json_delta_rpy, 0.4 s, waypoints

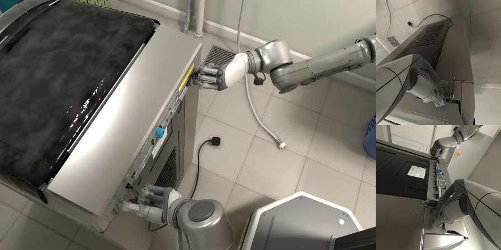R 622 -220 -8, 96 9 -26, 0 94 33, 0, tips 18 42 122, 19 59 124, 7 49 67, -11 46 60. L 632 167 -9, 97 18 -17, 7 49 87, 5, tips 17 -35 122, 19 -66 123, 7 -47 80, -11 -44 71. Base. Camera 454 275 718, 16 -42 -89, -93 -38 2

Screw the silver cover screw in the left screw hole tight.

{"right": {"position": {"x": 3.3, "y": 0.0, "z": -1.3}, "rotation": {"roll": 15.4, "pitch": -0.8, "yaw": -0.4}, "thumb": {"thumb_x": 6.0, "thumb_y": 32.0, "thumb_z": -20.0}, "index": {"index_x": 7.1, "index_y": -30.1, "index_z": -23.1}, "middle": {"middle_x": 0.0, "middle_y": -0.3, "middle_z": 0.3}, "ring": {"ring_x": 0.0, "ring_y": -0.5, "ring_z": 0.2}}, "left": {"position": {"x": 8.6, "y": -2.2, "z": -1.2}, "rotation": {"roll": -0.4, "pitch": 0.3, "yaw": 0.2}, "thumb": {"thumb_x": 0.3, "thumb_y": 0.2, "thumb_z": -0.5}, "index": {"index_x": -0.3, "index_y": 0.6, "index_z": 0.1}, "middle": {"middle_x": -0.1, "middle_y": -0.2, "middle_z": 0.0}, "ring": {"ring_x": 0.0, "ring_y": -0.2, "ring_z": -0.7}}}
